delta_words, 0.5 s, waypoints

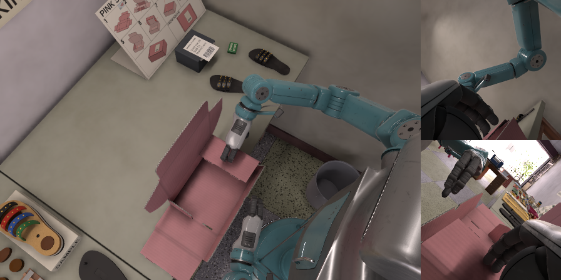R 62 916 346, -9 99 -14, -52 -16 -84, 39, tips 15 20 124, 21 74 125, 4 74 125. L 121 926 170, 17 66 73, -15 75 -64, 39, tips 15 -20 124, 21 -74 126, 4 -74 125. Base. Camera 1818, -1 92 39, 100 1 0

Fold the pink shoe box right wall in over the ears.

R right 2 down 10 away 4 tipaway 1 tipright 1 close 8t500502500i500498500m500492500 L left 12 down 45 away 36 tipnear 1 ccw 5 open 1t500500500m499500500 B500500500
